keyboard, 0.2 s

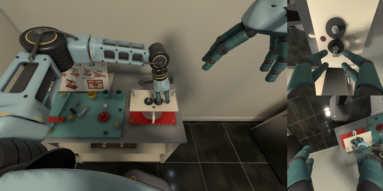R 219 164 221, 0 100 0, -95 0 30, 112, tips 19 -66 131, 19 66 131, -19 66 131, -19 -66 131. L 92 427 329, 21 98 -4, 3 3 100, 35, tips 18 26 131, 19 -26 131, -19 -25 131, -19 25 131. Base. Camera 584, 0 78 63, 100 0 0

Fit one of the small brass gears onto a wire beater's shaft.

L> a13 r26 s2 e2 x1
